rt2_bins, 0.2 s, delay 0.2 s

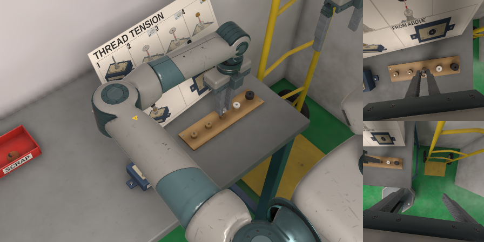R 439 -381 240, 0 0 -100, 0 -100 0, 128. L 530 -84 55, 0 0 -100, 7 -100 0, 19. Base. Camera -94 526 1097, 49 -37 -79, -59 -81 1

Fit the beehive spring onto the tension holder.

0 128 128 128 128 128 128 0 124 164 139 128 128 128 255 128 128 128
